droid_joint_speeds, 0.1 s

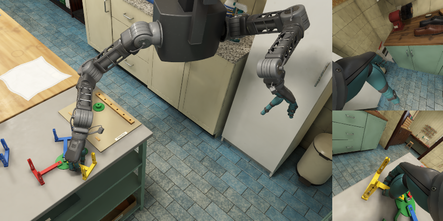R joints -12 50 20 100 34 -67 36, 470 -604 15, 4 5 -100, 79 -61 0, 11, tips 15 32 125, 25 57 126, 6 58 125, -10 43 55. L joints 128 24 -122 85 97 -98 127, 590 191 316, 5 -9 -99, -24 -97 7, 96, tips 15 12 123, 21 -106 124, 4 -106 125, -13 -107 122. Torso joints 359. Base. Camera 1253 -518 1149, -66 24 -72, 26 96 8

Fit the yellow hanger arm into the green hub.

[0.00, 0.00, 0.00, 0.00, 0.00, 0.00, 0.00, 1.00, -0.020, -0.110, 0.030, 0.020, 0.050, 0.020, 0.000, 0.030, 0.020, 0.000, 0.000, 0.000, 0.00, 0.00, 0.00, 0.00, 0.00, 0.00, 0.00, 0.00, 0.000, 0.000, 0.000, 0.000, 0.000, 0.000, 0.000, 0.000, 0.000, 0.000, 0.000, 0.000, 0.000, 0.000, 0.000, 0.00]
